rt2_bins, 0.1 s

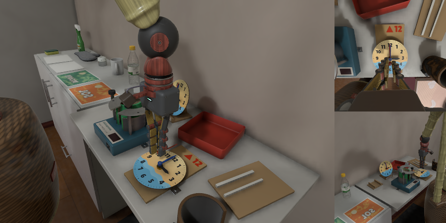R 495 -99 101, 1 0 -100, 39 -92 1, 9. Camera 389 -516 452, 25 84 -49, 96 -27 2

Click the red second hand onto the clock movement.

0 128 128 125 128 128 128 254
